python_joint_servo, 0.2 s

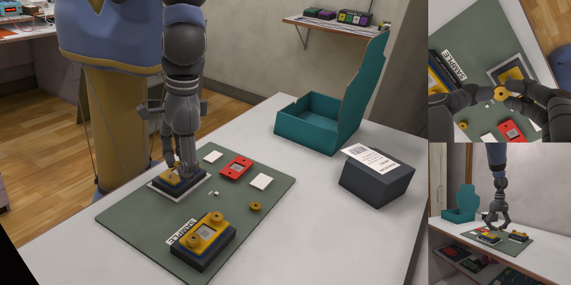R joints -16 124 -7 119 -53 16 -9, 546 -613 75, 0 -1 -100, -73 68 -1, 14, tips 0 -19 158, 15 16 160, -15 17 160. Torso joints 594. Base. Camera 843 -1121 498, -35 78 -52, 89 44 8
arm.servo_j([-0.275, 2.167, -0.118, 2.081, -0.921, 0.283, -0.160])
arm.gripper.move(0.014)
arm.move_thumb(0.000, -0.019, 0.158)
arm.move_index(0.015, 0.016, 0.160)
arm.move_middle(-0.015, 0.017, 0.160)
torso.move(0.594)
base.move(0.000, 0.000, 0.000)

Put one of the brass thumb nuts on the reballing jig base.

arm.servo_j([-0.245, 2.149, -0.163, 2.110, -0.921, 0.260, -0.192])
arm.gripper.move(0.000)
arm.move_thumb(0.000, -0.014, 0.156)
arm.move_index(0.015, 0.011, 0.158)
arm.move_middle(-0.015, 0.011, 0.157)
base.move(0.000, 0.000, -0.001)
